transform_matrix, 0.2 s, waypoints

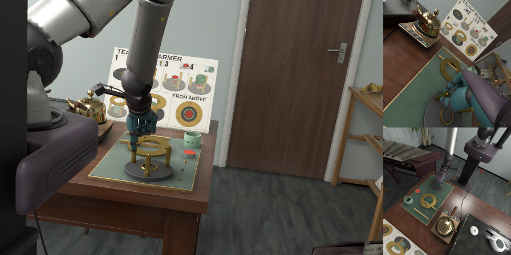R 545 -54 858, 2 0 -100, 99 11 2, 3, tips 15 33 125, 17 57 126, 6 45 70, -10 42 61, -22 40 55. Camera -585 -377 1271, 95 14 -28, 18 -98 11
matrix: -0.111 0.994 0.024 0.545 0.994 0.111 -0.005 -0.054 -0.007 0.023 -1.000 0.858; gripper: 0.003; thumb: 0.015 0.033 0.125; index: 0.017 0.057 0.126; middle: 0.006 0.045 0.070; ring: -0.010 0.042 0.061; little: -0.022 0.040 0.055

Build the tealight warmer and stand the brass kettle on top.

matrix: -0.111 0.994 0.023 0.544 0.994 0.111 -0.005 -0.054 -0.007 0.022 -1.000 0.858; gripper: 0.007; thumb: 0.018 0.029 0.125; index: 0.016 0.061 0.126; middle: 0.006 0.045 0.069
